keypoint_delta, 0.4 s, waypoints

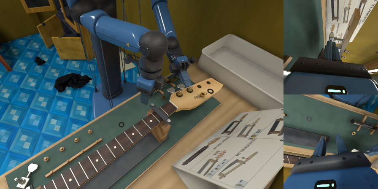R 46 470 364, 0 100 1, 43 -1 90, 35. L 227 509 465, 26 24 -93, 7 -97 -23, 4. Base. Camera 605, 4 78 62, 100 -6 0

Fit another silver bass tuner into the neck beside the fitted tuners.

R430549461503500497498500499 L502510497500463499502456490 B500500500
